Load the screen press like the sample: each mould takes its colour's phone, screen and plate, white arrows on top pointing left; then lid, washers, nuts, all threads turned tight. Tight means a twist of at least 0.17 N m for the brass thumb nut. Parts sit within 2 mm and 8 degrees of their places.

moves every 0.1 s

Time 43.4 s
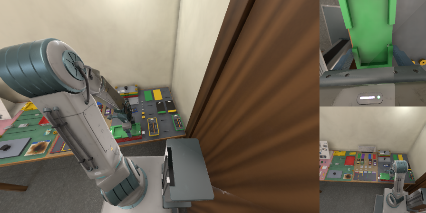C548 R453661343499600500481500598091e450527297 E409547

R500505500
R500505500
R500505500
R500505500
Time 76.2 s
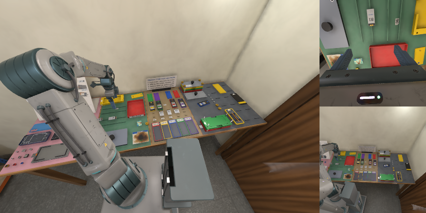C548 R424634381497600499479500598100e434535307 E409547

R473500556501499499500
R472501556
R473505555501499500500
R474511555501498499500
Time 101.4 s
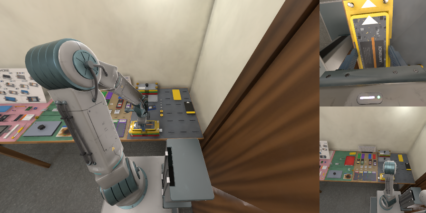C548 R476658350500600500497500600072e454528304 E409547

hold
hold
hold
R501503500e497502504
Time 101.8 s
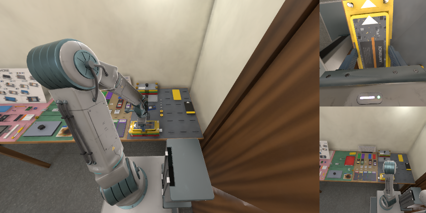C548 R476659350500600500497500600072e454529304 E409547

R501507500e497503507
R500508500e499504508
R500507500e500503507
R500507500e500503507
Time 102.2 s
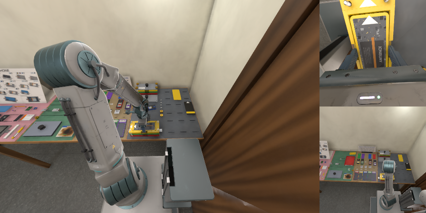C548 R476662350500600500497500600072e453530307 E409547

R500507500e500503506
R500504500e500502503
hold
hold
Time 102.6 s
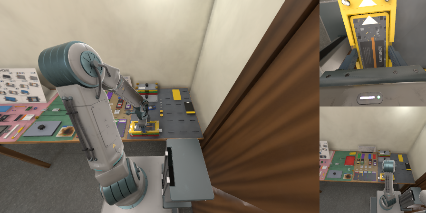C548 R476664350500600500497500600072e453531309 E409547

R500500500500500500510
R500500500500500500509
hold
hold
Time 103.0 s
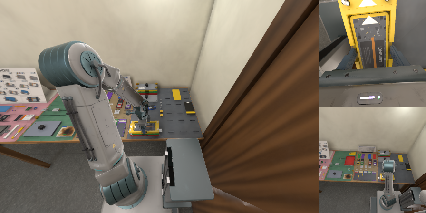C548 R476664350500600500497500600081e453531309 E409547

R500494500
R500483500
R510474506500505500500
R527471516500513500500
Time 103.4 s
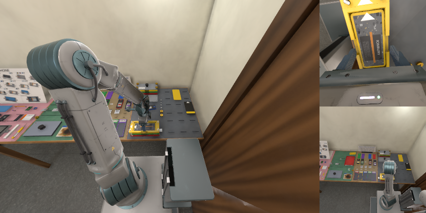C548 R479656352500600500502500600081e454529305 E409547

R542476525500520500497
R550485530500525500500
R553493532500526500500e505517536
R553497532500526500500e507522540
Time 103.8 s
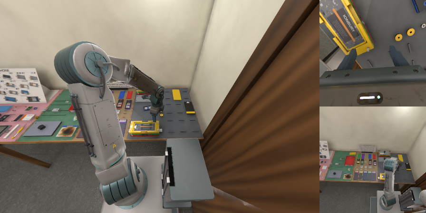C548 R500650365500600500538500593078e456532313 E409547

R553499532500527500500e511525541
R554499531501527500500e516527540
R554500532501526500500
R553500532500526500500
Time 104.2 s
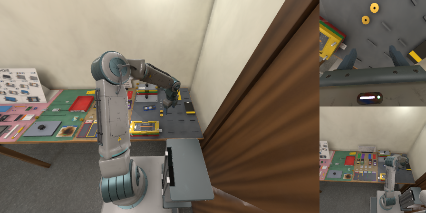C548 R523650379499600500571500570078e463544330 E409547

R553500532500527500500
R553501532500527500500
R554503531501526499500
R553506531501526499500
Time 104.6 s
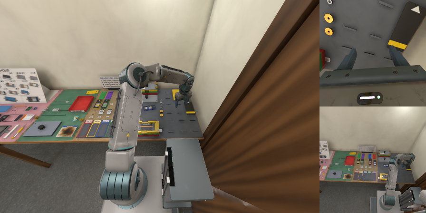C548 R546651393500600500593500537078e476560344 E409547

R551511531501525500500
R548518529500524500500
R538525523500519500500e538548512
R525529516501513500500
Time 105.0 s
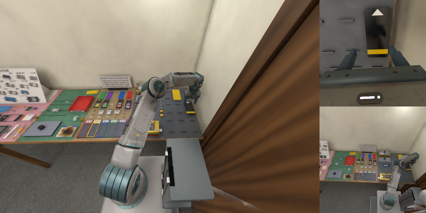C548 R564659403499600499600501506078e494580351 E409547

R514527509501507499500
R506520504501503499500
R501511502
R500504501
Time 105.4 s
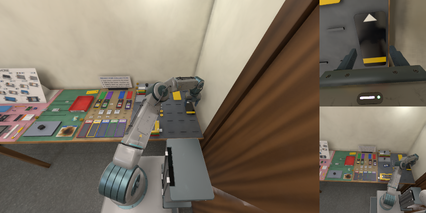C548 R567667405500600500600500502078e499588352 E409547

R500501500
hold
hold
hold
R500505501
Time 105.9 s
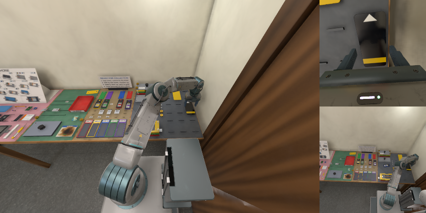C548 R567667405500600500600500502078e499588353 E409547

R500511501500499500500
R501514501
R501512501500499500500
R500511500
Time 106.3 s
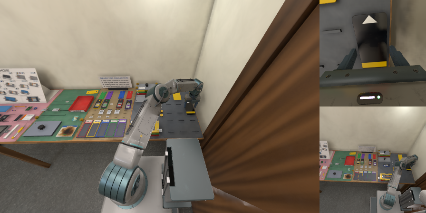C548 R567672406500600500600500503078e500591353 E409547

R499509500
R500505500
hold
hold
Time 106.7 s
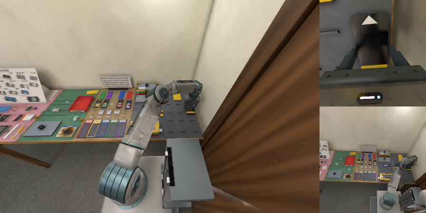C548 R567675406500600500600500504078e500592353 E409547

hold
R499500500500500500489
hold
hold
hold
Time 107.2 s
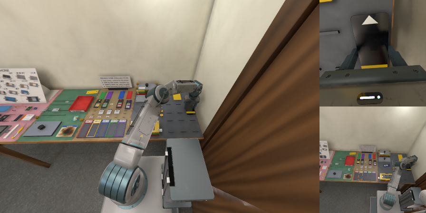C548 R567675406500600500600500504071e500592353 E409547

R500493500
R499481499500499500495
R495465496500497500500
R487451492500494500500e481466495
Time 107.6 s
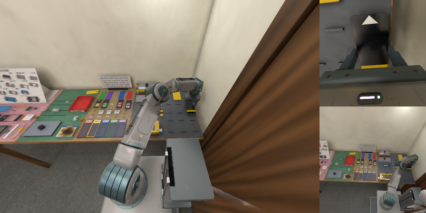C548 R566669406500600500600500505071e499587352 E409547

R475447485500488500500e469455492
R463454478500482500500e459448488
R454467471499477500500
R447479468499474500500
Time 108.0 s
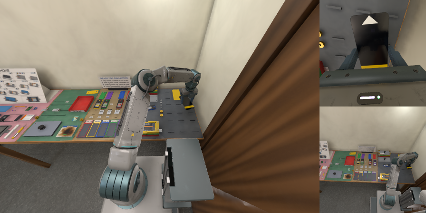C548 R552648397500600501596500529071e482566347 E409547

R443489466499473500500
R443495465499472500500
R443499465499471500500e465463465
R443500466500471500500e468466462
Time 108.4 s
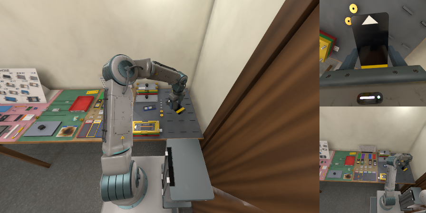C548 R531645384500600501579500561071e466547333 E409547

R442500466500472500500
R443500465499472500500
R443501465499472500500
R443503466499472500500
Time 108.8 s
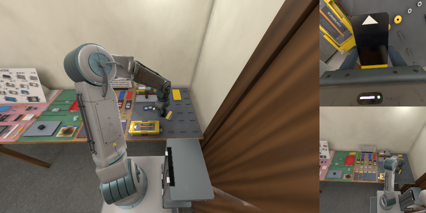C548 R506645369500600500547500588071e457533314 E409547

R444507467500473500500
R447513468500474500500
R455519472500478500500
R467525480500484500500
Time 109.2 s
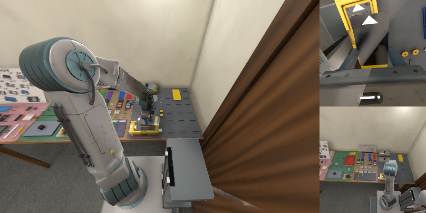C548 R481650353500600501506499600071e455527300 E409547

R480526489499490500500
R492521496
R498513499500499501500
hold
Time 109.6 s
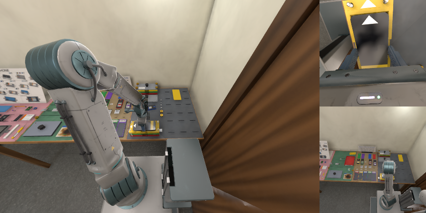C548 R476659350500600500496500600071e453529304 E409547

hold
R500500500
hold
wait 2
R500503500
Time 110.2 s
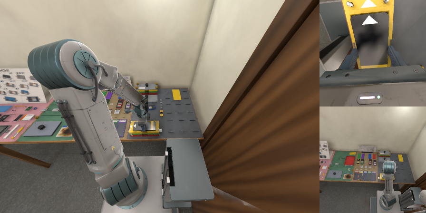C548 R476660350500600500497500600071e453529305 E409547

R500506500
R500507500
R500505500
R500503500
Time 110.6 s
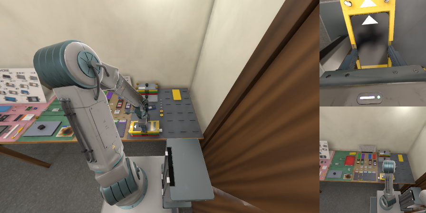C548 R476662350500600500497500600071e453530307 E409547

hold
hold
hold
R500500500500500500510
R500500500500500500509
